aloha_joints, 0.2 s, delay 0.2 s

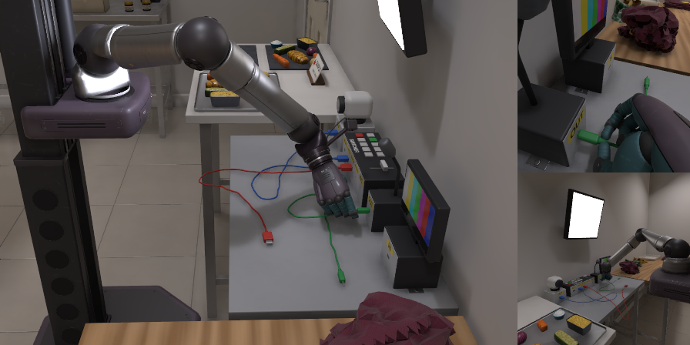R joints 42 77 45 87 54 -62 -13, 649 -212 830, 51 -2 -86, -2 -100 1, 0, tips 16 37 106, 19 54 107, 7 45 63, -10 43 57, -22 42 51. Torso joints 744. Base. Camera 372 -1280 1518, 4 88 -47, 100 -4 1
[0.738, 1.352, 0.793, 1.516, 0.947, -1.087, -0.222, 0.00, 0.016, 0.037, 0.106, 0.019, 0.054, 0.107, 0.007, 0.045, 0.063, -0.010, 0.043, 0.057, -0.022, 0.042, 0.051, 0.744, 0.000, 0.000, 0.000]

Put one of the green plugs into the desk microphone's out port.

[0.739, 1.351, 0.791, 1.518, 0.940, -1.081, -0.220, 0.00, 0.018, 0.041, 0.104, 0.020, 0.049, 0.105, 0.007, 0.045, 0.063, -0.010, 0.043, 0.057, -0.022, 0.042, 0.051, 0.744, 0.000, 0.000, 0.001]
